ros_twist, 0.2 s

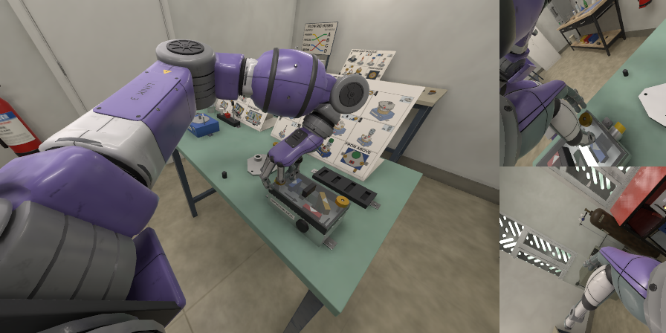R 454 -298 496, 96 28 5, 28 -95 -11, 96, tips 15 -12 123, 21 106 124, 4 106 125, -13 107 122. L 437 258 90, 1 0 -100, 95 -31 1, 50, tips 15 -14 124, 24 -79 125, 6 -79 125, -10 -40 66. Base. Head 49 37. Camera 169 66 375, 52 60 -61, 76 -65 0

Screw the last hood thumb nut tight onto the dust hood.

right_twist: {linear: {x: 0.000, y: 0.000, z: 0.000}, angular: {x: 0.00, y: 0.00, z: 0.00}}
right_gripper: {position: 0.096}
right_thumb: {thumb_x: 0.000, thumb_y: 0.000, thumb_z: 0.000}
right_index: {index_x: 0.000, index_y: 0.000, index_z: 0.000}
right_middle: {middle_x: 0.000, middle_y: 0.000, middle_z: 0.000}
right_ring: {ring_x: 0.000, ring_y: 0.000, ring_z: 0.000}
left_twist: {linear: {x: 0.000, y: 0.000, z: 0.046}, angular: {x: 0.00, y: 0.00, z: 0.00}}
left_gripper: {position: 0.051}
left_thumb: {thumb_x: 0.000, thumb_y: 0.000, thumb_z: 0.000}
left_index: {index_x: 0.000, index_y: 0.000, index_z: 0.000}
left_middle: {middle_x: 0.000, middle_y: 0.000, middle_z: 0.000}
left_ring: {ring_x: 0.000, ring_y: 0.000, ring_z: 0.000}
cmd_vel: {linear: {x: 0.000, y: 0.000}, angular: {z: 0.00}}
head: {pan: 0.00, tilt: 0.00}
